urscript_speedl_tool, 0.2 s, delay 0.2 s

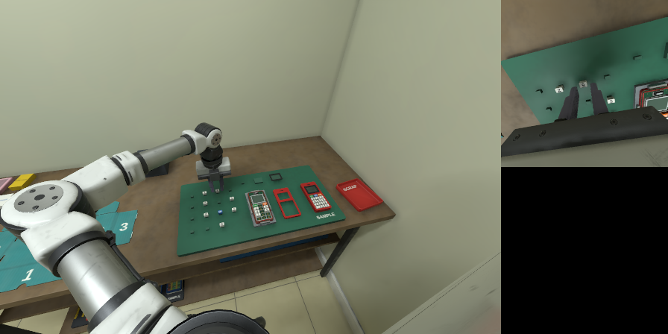R -124 521 483, 1 100 -1, 97 0 23, 23. Base. Camera 568, 0 66 76, 100 0 0

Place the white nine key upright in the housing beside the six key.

speedl(in_tool([0.001, -0.001, 0.007, 0.00, 0.00, 0.00]), a=5)
rq_move(202)
set_base([0.000, 0.000, 0.00])
